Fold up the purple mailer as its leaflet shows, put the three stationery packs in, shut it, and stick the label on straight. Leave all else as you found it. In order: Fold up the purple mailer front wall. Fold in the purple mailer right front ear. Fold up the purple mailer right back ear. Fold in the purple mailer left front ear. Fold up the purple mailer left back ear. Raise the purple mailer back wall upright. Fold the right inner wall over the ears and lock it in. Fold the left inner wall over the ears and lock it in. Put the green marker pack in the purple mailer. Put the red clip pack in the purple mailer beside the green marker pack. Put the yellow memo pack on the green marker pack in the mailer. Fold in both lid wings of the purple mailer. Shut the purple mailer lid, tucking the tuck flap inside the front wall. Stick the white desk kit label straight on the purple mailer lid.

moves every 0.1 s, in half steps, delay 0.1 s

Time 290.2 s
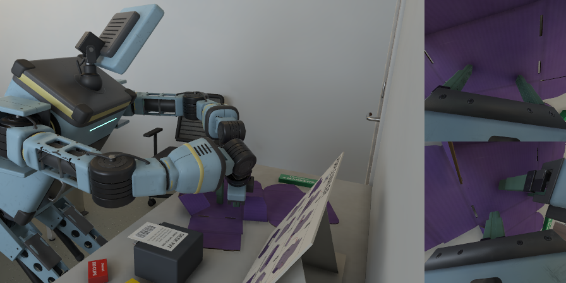C517 R524623485506587550509450586000e451579425 L518623509502600497559501581083e489565583

L463420553493536491476e497450586
L454438562493536493500
L448450570493536493477
L438466573495536492500
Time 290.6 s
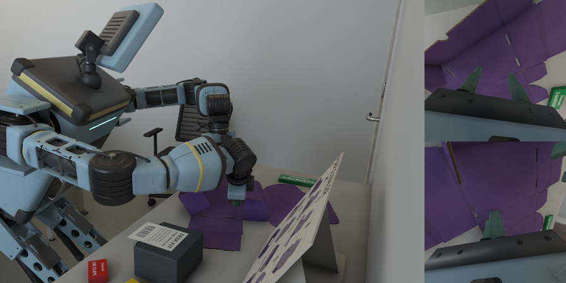C517 R524623485505587550509450586000e451578425 L509608522508599490578500562045e487557603

R498498504498500500521 L428478572495536492489
R483488517484500503500 L416490569493538493500
R467482529468500503540 L408500568493538493489
R465488535466500503527e509472515 L406508570493540491500e458508593
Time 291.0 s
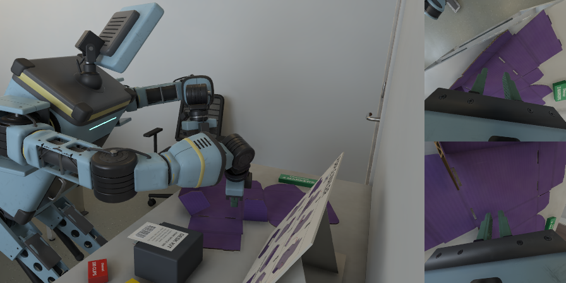C517 R520621488504592539509461592029e453574427 L491605538511598482592497538023e481558624

R471502532470500503533e518474530 L412516565493540491496e454510586
R477512528474500504500 L436540545493540493500e460528569
R483512529476500502527 L466566525493540493500
R482522527478500504500 L493596509493540493500
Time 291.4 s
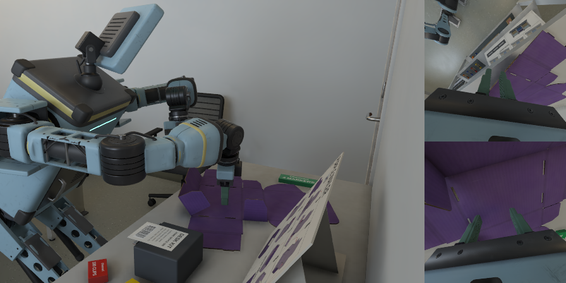C517 R515623495502598519510481598076e456570433 L477614548511596473599491509019e472564640

R483516529478500502528 L508602499493536491500
R484518527476500502500 L508568499497522494500
R484516525478498502500
R489518515488500503500 L500500500500502500500
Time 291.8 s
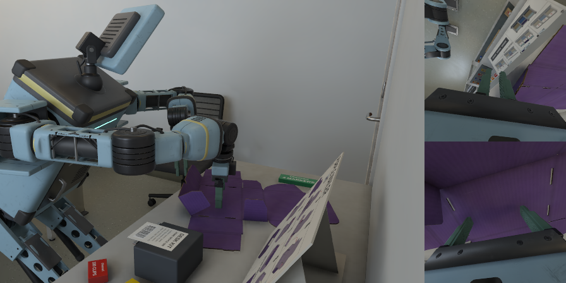C517 R511626500501600502510498599104e460568443 L479628548510594468599487492019e471572643

R495524506496500502500
R500528500
R500524500
hold
